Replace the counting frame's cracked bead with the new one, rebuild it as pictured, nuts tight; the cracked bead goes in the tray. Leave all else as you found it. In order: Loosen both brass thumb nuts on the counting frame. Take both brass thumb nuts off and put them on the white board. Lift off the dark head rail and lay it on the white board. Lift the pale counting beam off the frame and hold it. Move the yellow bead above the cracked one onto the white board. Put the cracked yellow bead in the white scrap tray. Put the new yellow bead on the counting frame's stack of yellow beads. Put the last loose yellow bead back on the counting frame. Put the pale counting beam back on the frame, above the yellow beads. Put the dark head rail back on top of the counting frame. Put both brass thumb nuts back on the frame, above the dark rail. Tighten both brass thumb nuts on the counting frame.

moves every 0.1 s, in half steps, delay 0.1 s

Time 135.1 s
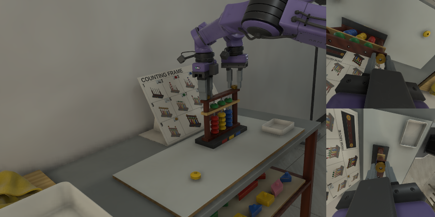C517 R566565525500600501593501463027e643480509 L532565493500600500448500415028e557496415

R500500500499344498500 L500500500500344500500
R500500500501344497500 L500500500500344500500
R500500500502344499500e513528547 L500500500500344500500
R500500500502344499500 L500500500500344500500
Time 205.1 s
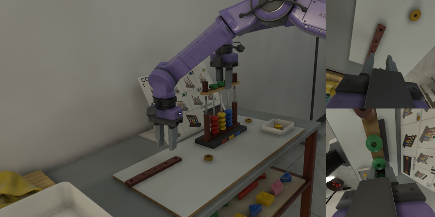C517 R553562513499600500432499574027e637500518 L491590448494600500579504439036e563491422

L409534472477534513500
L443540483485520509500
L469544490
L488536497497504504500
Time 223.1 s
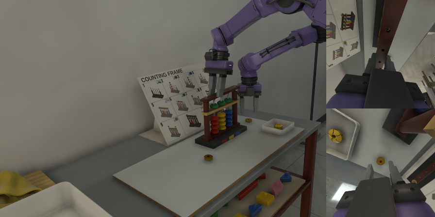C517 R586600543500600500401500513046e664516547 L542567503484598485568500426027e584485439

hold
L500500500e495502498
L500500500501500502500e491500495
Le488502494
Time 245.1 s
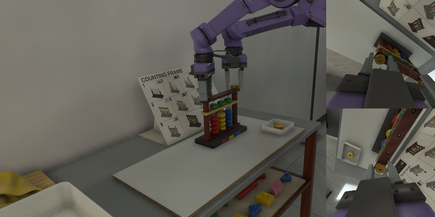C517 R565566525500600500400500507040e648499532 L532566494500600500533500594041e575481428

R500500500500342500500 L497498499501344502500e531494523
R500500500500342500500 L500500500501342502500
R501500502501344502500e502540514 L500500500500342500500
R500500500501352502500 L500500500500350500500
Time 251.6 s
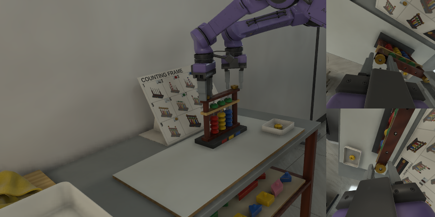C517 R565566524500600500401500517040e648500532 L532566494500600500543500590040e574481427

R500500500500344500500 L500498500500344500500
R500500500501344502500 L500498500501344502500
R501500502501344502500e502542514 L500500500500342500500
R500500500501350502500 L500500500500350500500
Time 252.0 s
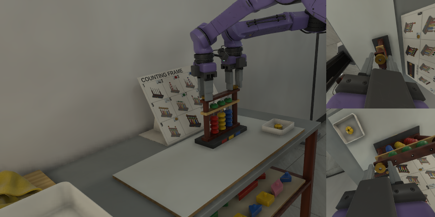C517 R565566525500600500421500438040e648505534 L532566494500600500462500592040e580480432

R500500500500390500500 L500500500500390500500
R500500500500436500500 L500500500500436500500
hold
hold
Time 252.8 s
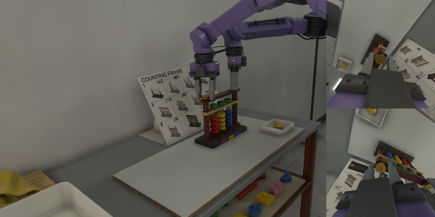C517 R565566525500600500480500402040e649510536 L532566494500600500411500546040e584481436

R499500498500546500500 L500500500500546500500
R499500498500584500500e500482496 L500500500500586500500
R499500498500618500500 L500500500500618500500
R499500498500642500500 L500500500500642500500
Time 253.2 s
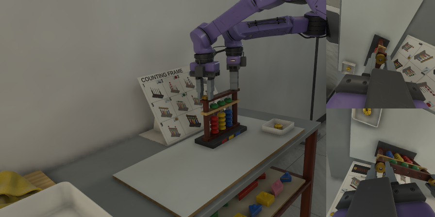C517 R565566525500600500461500408027e648509536 L532566494500600500422500562029e583480435

R499500498500652500500e499466489 L500500500500652500500
R499500498500654500500 L500500500500654500500
R499500498500656500500 L500500500500656500500
R499500498500656500500e496462482 L500500500499656498500e458512467
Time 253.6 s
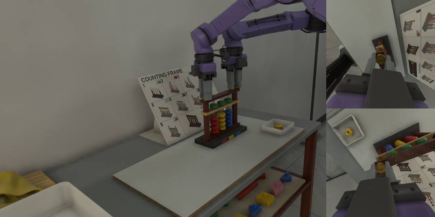C517 R565566525500600500408500461027e648504534 L532566494499600500488500599029e579480431

R499500498500658500500 L498500501499656498500
R499500498500656500500 L498500501499656498500
R499500498500656500500e493464477 L498500501500656500500
R499500498500656500500 L498500501500658500500
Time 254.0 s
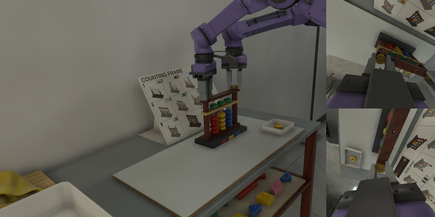C517 R565566525500600500409500542027e648498531 L532566493500600500565500576029e573482426

R497500499500658500500 L499500503500658500500
R497500499500658500500e493466470 L501500502500658500500
R497500499500658500500 L501500502500656500500
R497500499500658500500 L501500502500656500500e464530475
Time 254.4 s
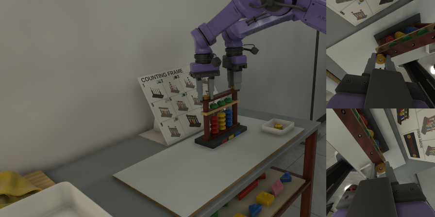C517 R566566525500600500471500596027e647492527 L532566493500600500600500502029e567485422

R497500499500656500500 L501500502500656500500
R497500499500656500500 L501500502500656500500
R497500499500658500500e488474461 L501500502499656498500
R497500499500658500500 L501500502499658498500
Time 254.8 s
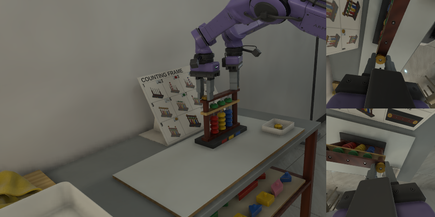C517 R566566525500600500551500586027e646487521 L531566493499600500569500427029e562489418

R497500499500660500500 L501500502499658498500
R497500499500662500500 L500500500499660498500e474540483
R499500498500654500500 L500502500500652500500
R497500499500614500500 L498502501500610500500
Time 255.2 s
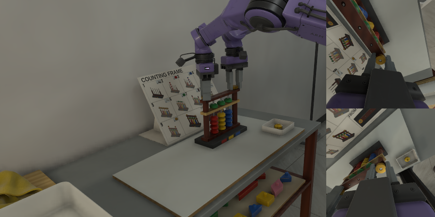C517 R565566525500600500598500521030e644483515 L532566494500600499492499400028e558494416

R498500501500568500500 L498502501500566500500
R498500501
hold
hold
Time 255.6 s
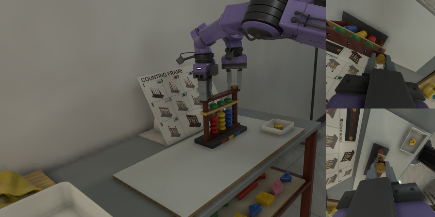C517 R565566525500600500596499473028e642482511 L531566494500600500448499414028e556498415

hold
R498500501501502502532 L500502500500504500532
hold
hold
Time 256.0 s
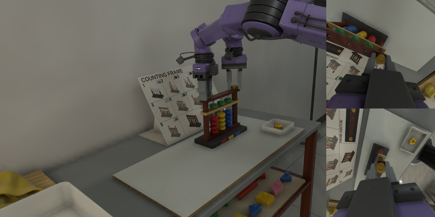C517 R565566525500600500596500472033e642482511 L531566494500600500447499415043e556498415

R500500500500502500500
R500494500 L502494499
R500476500 L502474499
R502452499 L501452497
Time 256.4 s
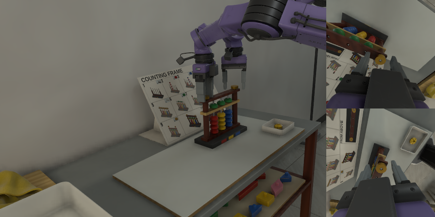C517 R565566525500600500596500471060e642481510 L531566494500600500446500416060e556498415

R514432498 L500432487
R534422497e543452502 L498424468
R566426495 L498428435
R592436494 L495438410
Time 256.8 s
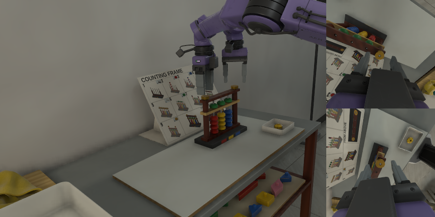C517 R567558525500600500596500470060e645477510 L531558492500600500446500416060e557494413

R599450493 L495452401
R590462493 L496464411
R562476495 L498476439e493492437
R535488499 L499488465e495500465
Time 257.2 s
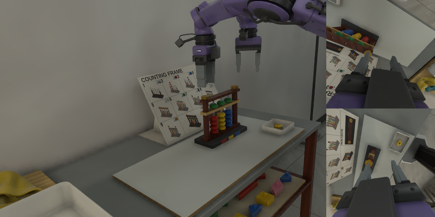C517 R580549524499600500596501470060e658466510 L531549479499600500446500416060e556488399

Le497502484
R505500502
L499500498
hold
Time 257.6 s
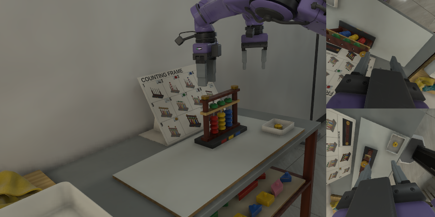C517 R584547524500600500596500471060e662463510 L530548474500600500446500416060e555488394

hold
hold
hold
hold
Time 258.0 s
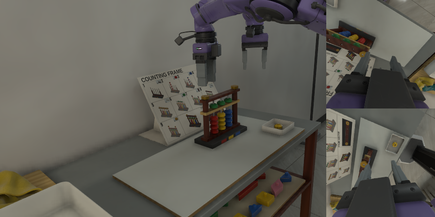C517 R585547524500600500596500470060e662463510 L530547474500600500446500416060e555488394

hold
hold
hold
hold
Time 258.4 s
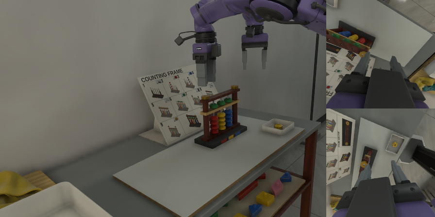C517 R585547524500600500596500470060e662463510 L530548474500600500446500416060e555488394

hold
hold
hold
hold
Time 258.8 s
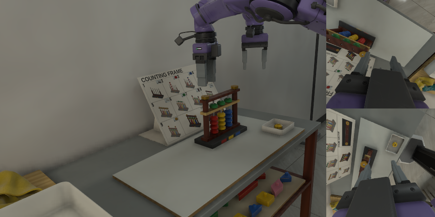C517 R585547524500600500596500470060e662463510 L530548474500600500446500416060e555488394

done
